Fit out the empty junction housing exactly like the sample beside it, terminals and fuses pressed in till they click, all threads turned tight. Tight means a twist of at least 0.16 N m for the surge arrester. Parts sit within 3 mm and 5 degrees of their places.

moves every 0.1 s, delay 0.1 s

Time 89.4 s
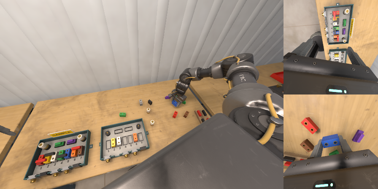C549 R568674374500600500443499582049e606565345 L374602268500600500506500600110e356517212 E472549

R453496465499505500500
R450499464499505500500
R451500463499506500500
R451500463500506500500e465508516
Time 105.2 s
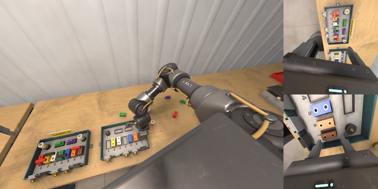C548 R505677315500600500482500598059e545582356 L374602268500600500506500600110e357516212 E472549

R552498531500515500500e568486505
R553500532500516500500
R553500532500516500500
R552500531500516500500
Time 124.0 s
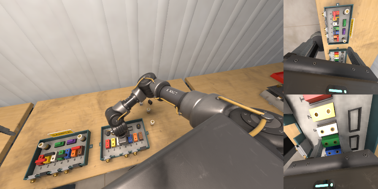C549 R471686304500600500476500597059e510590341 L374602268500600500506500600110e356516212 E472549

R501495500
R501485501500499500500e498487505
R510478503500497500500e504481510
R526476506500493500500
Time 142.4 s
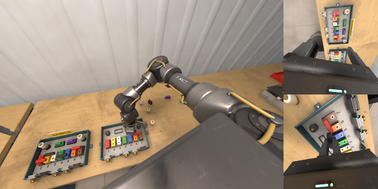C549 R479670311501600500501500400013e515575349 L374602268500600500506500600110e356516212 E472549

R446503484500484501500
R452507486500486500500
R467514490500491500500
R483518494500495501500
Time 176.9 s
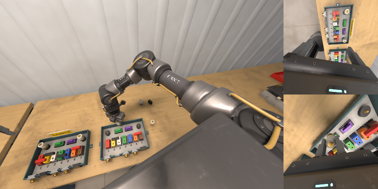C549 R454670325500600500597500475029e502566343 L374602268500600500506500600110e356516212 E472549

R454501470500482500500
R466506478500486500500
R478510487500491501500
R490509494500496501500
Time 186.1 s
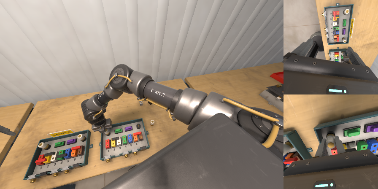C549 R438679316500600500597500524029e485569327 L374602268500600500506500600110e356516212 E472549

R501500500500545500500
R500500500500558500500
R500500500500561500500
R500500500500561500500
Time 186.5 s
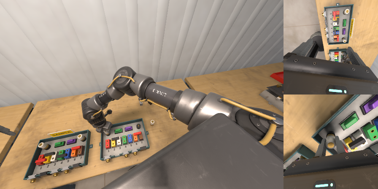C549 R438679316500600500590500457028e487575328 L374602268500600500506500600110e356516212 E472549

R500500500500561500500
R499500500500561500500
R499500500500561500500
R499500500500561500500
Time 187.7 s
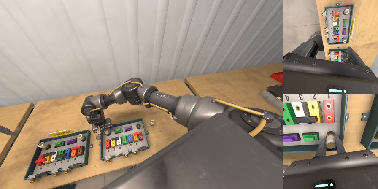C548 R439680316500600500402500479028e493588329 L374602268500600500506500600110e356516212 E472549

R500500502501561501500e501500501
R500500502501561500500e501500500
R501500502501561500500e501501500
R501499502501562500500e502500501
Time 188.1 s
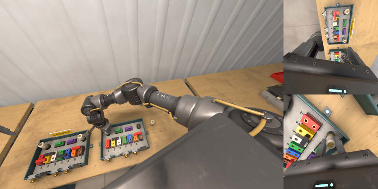C549 R438680315500600500418500557028e493588328 L374602268500600500506500600110e356516212 E472549

R501499502501562500500e502500501
R501499502501561500500e500500500
R502499502501561500500e499497501
R502499502501561500500e500498501
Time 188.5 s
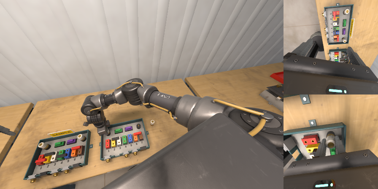C549 R438680316500600500487500599028e493588329 L374602268500600500506500600110e356516212 E472549

R502499501501561500500e500499500
R502499501500561500500
R502499501500557500500
R502499500500538500500
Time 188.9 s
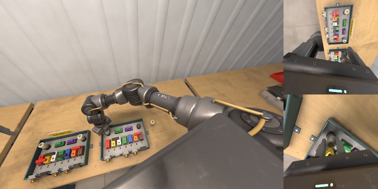C549 R438680316500600500564500577028e494591328 L374602268500600500506500600110e356516212 E472549

R502499500500516500500
hold
hold
R502499500500500500510
hold
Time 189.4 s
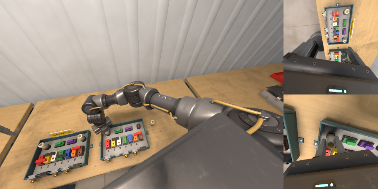C549 R438680316500600500574500567028e494592328 L374602268500600500506500600110e356516212 E472549

hold
R501499500
R500500500500495500500
R499500499500476500500e494487502
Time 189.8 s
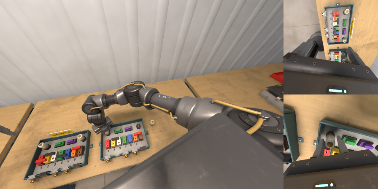C549 R438680316500600500573500568038e494592328 L374602268500600500506500600110e356516212 E472549

R499500499500455500500e490479503
R500499500501442500500
R501499500500440500500
R501499500500439500500
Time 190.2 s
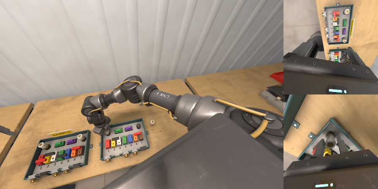C549 R439680316500600500514500599038e492584329 L374602268500600500506500600110e356516212 E472549

R500500500500439500500
R500500500500438500500
R500500500500439500500
R500500500500439500500
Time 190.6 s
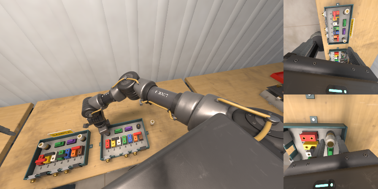C549 R439680316500600500436500577038e489579329 L374602268500600500506500600110e356516212 E472549

R500499500500439500500e496493499
R500499500501439500500
R500500500500439500500e496495498
R500500500500439500500e498496499
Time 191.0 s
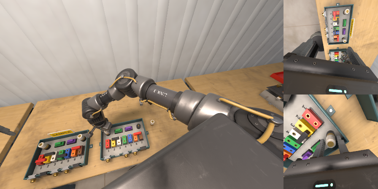C549 R438679316500600500400500505038e487575328 L374602268500600500506500600110e356516212 E472549

R500500500500439500500e500499500
R501499500500439500500e501500501
R501500500500439500500e500501500
R500500500500440500500e500501500
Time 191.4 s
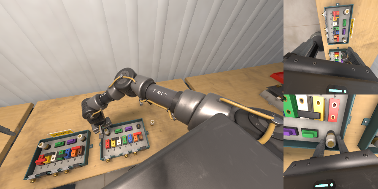C549 R439680316500600500429500430038e487575328 L374602268500600500506500600110e356516212 E472549

R500500500500439500500e500500500
R500500500500439500500e500499500
R500500500500438500500e501500500
R500500500500439500500e501500500
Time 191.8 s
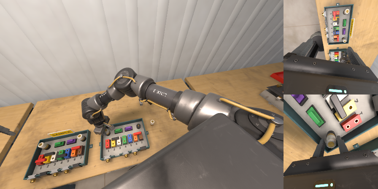C549 R438679316500600500504500400038e487575328 L374602268500600500506500600110e356516212 E472549

R501500500500440500500e502501501
R500500500500439500500e500500500
R500500500500439500500e500499500
R500500500500438500500e498498499
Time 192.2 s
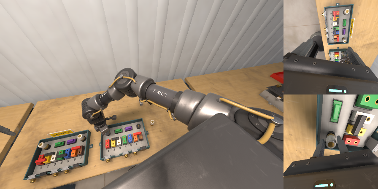C549 R438679316500600500576500436038e487575328 L374602268500600500506500600110e356516212 E472549

R500499500500440500500
R500499500500439500500
R500499500500443500500
R501500500500462500500
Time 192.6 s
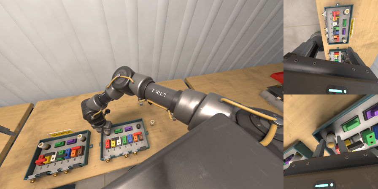C549 R438680316500600500599500511038e485571327 L374602268500600500506500600110e356516212 E472549

R500500500500483500500
hold
R500500500500500500461
hold
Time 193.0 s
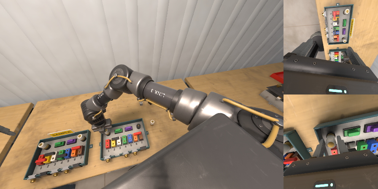C549 R438680316500600500597500526038e484569326 L374602268500600500506500600110e356516212 E472549

hold
hold
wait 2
R501500500500504500500
R501500500500523500500
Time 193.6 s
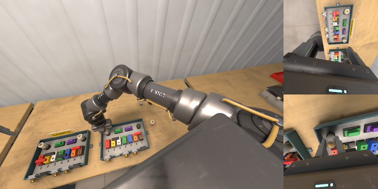C549 R438680316500600500597500525029e484570326 L374602268500600500506500600110e356516212 E472549

R500500500500545500500
R500500500500558500500
R500500500500561500500
R500500500500561500500
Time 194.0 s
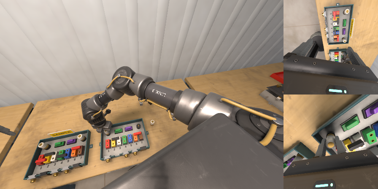C549 R438680316500600500594500467029e487575328 L374602268500600500506500600110e356516212 E472549

R500500500500561500500
R500499500500561501500
R499499500500561501500
R499499500500561500500
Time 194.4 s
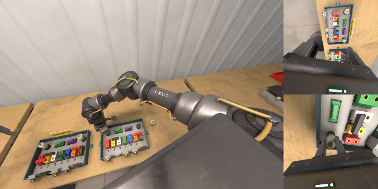C549 R439680316500600500539500408029e491582329 L374602268500600500506500600110e356516212 E472549

R499499501500561501500
R499499501500561501500
R499499501500562500500e504510499
R499499501500562500500e500503499
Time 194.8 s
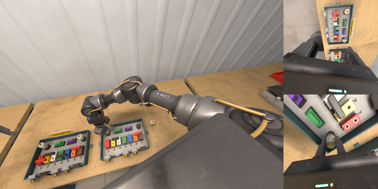C548 R439680316500600500459500409029e493588329 L374602268500600500506500600110e356516212 E472549

R499499502501561500500e501502499
R500499502501560500500e500499500
R500499502501561500500e500498501
R500499502501561500500e500499500
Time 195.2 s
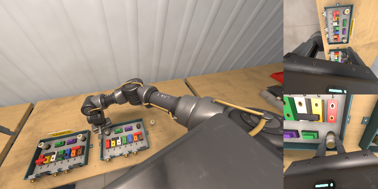C549 R438680315500600500405500469029e493588329 L374602268500600500506500600110e356516212 E472549

R500499502501561500500e500499500
R500499502501562500500e498498499
R501499502501562500500e500499500
R501499502500561500500e500499501
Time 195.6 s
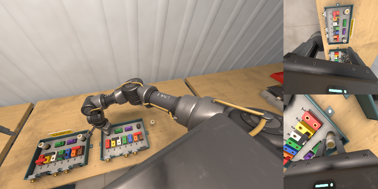C549 R438680315500600500413500549029e493588329 L374602268500600500506500600110e356516212 E472549

R501499502500561500500e500498501
R501499502501561500500e499499500
R501499502500561500500e500498501
R502499501500561500500e500499501
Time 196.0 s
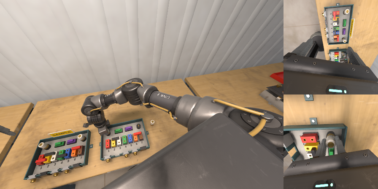C549 R438680316500600500478500597029e493588329 L374602268500600500506500600110e356516212 E472549

R502499501500560500500e500499501
R502499501500560500500e500499501
R502499501500557500500
R502499501500539500500
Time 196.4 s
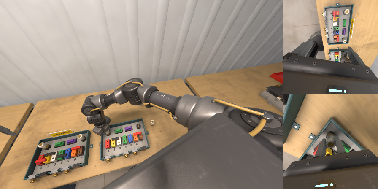C549 R438680316500600500556500583029e493589329 L374602268500600500506500600110e356516212 E472549

hold
R501499500
hold
hold
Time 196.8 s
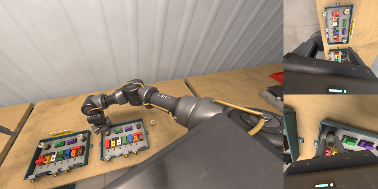C549 R438680316500600500574500567029e493590328 L374602268500600500506500600110e356516212 E472549

R501499500500500500510
hold
hold
hold
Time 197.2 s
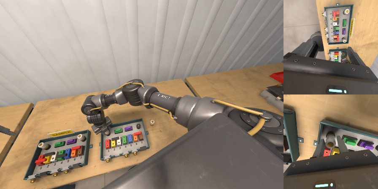C549 R438680316500600500574500567039e493590328 L374602268500600500506500600110e356516212 E472549

R500500500500488500500
R500500500500468500500
R500499500500452500500
R500499500500446500500e494484502
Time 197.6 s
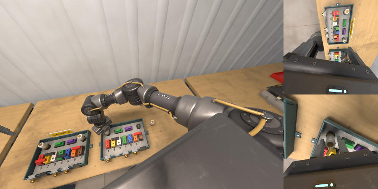C549 R438680316500600500546500589039e493587329 L374602268500600500506500600110e356516212 E472549

R500499500500445500500
R500500500500446500500
R500500499500445500500
R500500500500445500500
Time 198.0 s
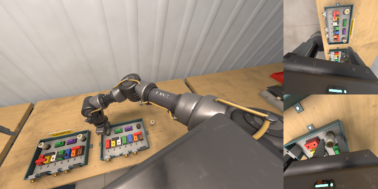C549 R438680316500600500473500596039e490582329 L374602268500600500506500600110e356516212 E472549

R501499500500445500500
R501499500500444500500
R500499500501445500500
R500500500500446500500e495492498
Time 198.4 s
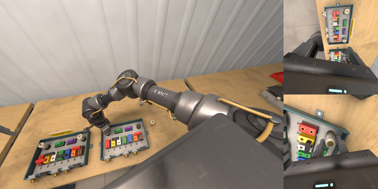C549 R438680316500600500415500552039e488576329 L374602268500600500506500600110e356516212 E472549

R500500500500457500500e499499500
R500500500500476500500
hold
hold
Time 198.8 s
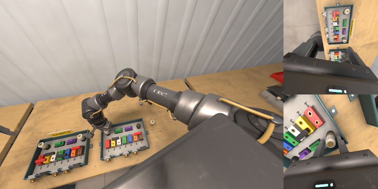C549 R438679316500600500401500515039e488576329 L374602268500600500506500600110e356516212 E472549

R501500500500501500461
hold
hold
R500500500500500500500
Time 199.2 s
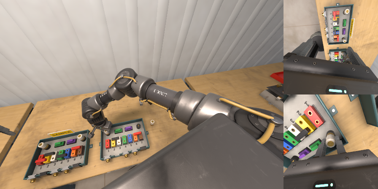C549 R439679316500600500401500515029e488576329 L374602268500600500506500600110e356516212 E472549

R500500500500511500500
R500500500500531500500
R500500500500547500500
R500500500500554500500
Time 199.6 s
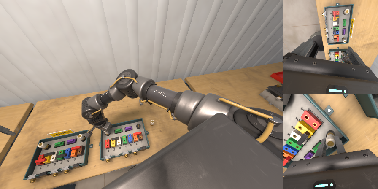C549 R438679316500600500412500548028e489579329 L374602268500600500506500600110e356516212 E472549

R500500500500556500500
R500500500500555500500
R499500500500556500500
R499500500500555500500e504511498
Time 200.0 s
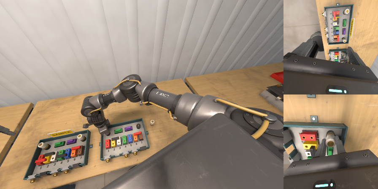C549 R439679316500600500469500595028e492585329 L374602268500600500506500600110e356516212 E472549

R499500501500555500500
R499500501500554500500e502504499
R499500501500556501500
R499500501500557500500
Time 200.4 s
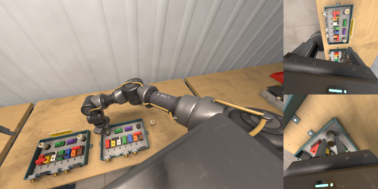C548 R438680316500600500540500592029e493589329 L374602268500600500506500600110e356516212 E472549

R500500501500546500500
R501500501500526500500
hold
hold
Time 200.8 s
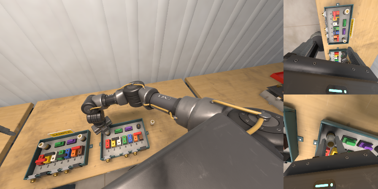C549 R438679316500600500573500568029e494592328 L374602268500600500506500600110e356516212 E472549

hold
R501500501500502500510
hold
hold
hold
